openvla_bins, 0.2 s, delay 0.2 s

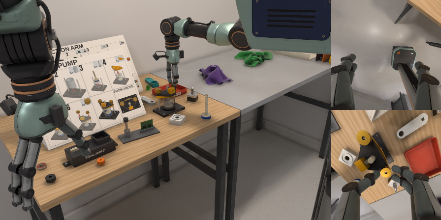R 36 -122 1286, 5 89 45, -19 -43 88, 25, tips 0 -22 146, 12 21 147, -12 21 147. L -190 108 523, 5 89 45, 45 -42 79, 126, tips 0 75 145, 12 -74 147, -12 -74 147. Base. Camera 586, -5 -89 -45

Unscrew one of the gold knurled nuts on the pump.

128 129 128 131 202 164 51 128 128 128 128 128 128 128 128 128 128 128 128 128 128 128 255 128 128 128 128 128 128 128 128 128 128 128 128
